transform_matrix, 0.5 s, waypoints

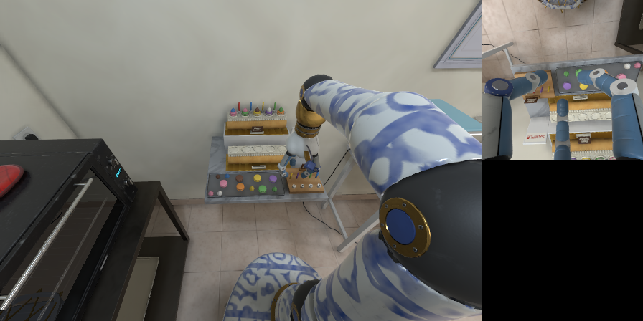R 404 12 298, -1 -1 -100, 50 87 -1, 45, tips 0 -31 147, 27 15 146, -27 15 146. Base. Head 4 46. Camera 20 156 730, 69 4 -72, 6 -100 0
matrix: -0.868 0.497 -0.009 0.404 0.497 0.868 -0.008 0.012 0.004 -0.011 -1.000 0.298; gripper: 0.045; thumb: 0.000 -0.031 0.147; index: 0.027 0.015 0.146; middle: -0.027 0.015 0.146
base: 0.000 0.000 0.000
head: 0.062 0.805

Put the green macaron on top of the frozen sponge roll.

matrix: -0.868 0.497 -0.010 0.404 0.497 0.868 -0.008 0.012 0.004 -0.012 -1.000 0.298; gripper: 0.046; thumb: 0.000 -0.032 0.146
base: 0.095 0.026 0.054
